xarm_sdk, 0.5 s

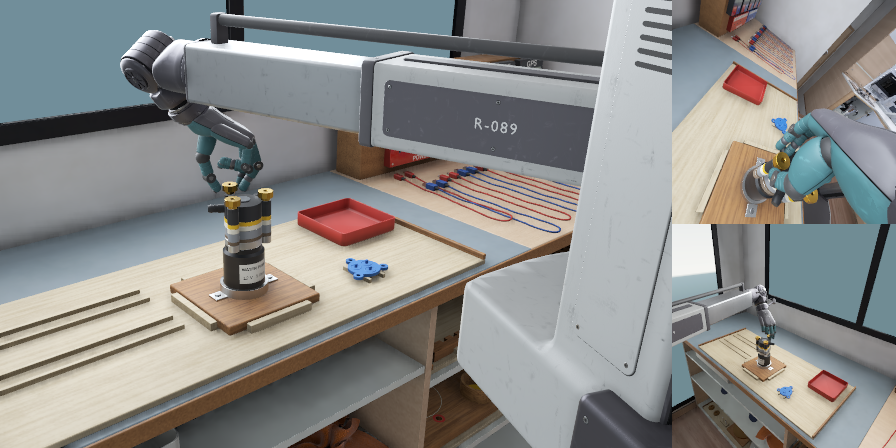R 660 340 201, 2 0 -100, 8 -100 1, 26, tips 15 27 122, 24 68 123, 6 68 122, -8 31 75, -18 31 67. Base. Camera -399 533 572, 87 -31 -38, -32 -95 3
arm.set_servo_cartesian([659.8, 340.2, 201.1, 179.7, -0.9, 4.8])
arm.set_gripper_position(241)
arm.move_thumb(15.2, 26.8, 121.9)
arm.move_index(23.7, 68.2, 122.8)
arm.move_middle(5.8, 68.3, 122.4)
arm.move_ring(-8.3, 30.5, 75.1)
arm.move_little(-17.9, 31.3, 67.0)
base.move(0.0, 0.0, 0.0)

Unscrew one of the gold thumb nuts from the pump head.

arm.set_servo_cartesian([658.9, 339.9, 201.5, 179.5, -0.2, 2.8])
arm.set_gripper_position(171)
arm.move_thumb(15.2, 31.9, 121.9)
arm.move_index(23.7, 65.2, 122.8)
arm.move_middle(5.8, 64.3, 122.4)
arm.move_ring(-8.2, 31.1, 77.5)
arm.move_little(-18.0, 32.5, 70.3)
base.move(0.3, -0.1, 0.0)
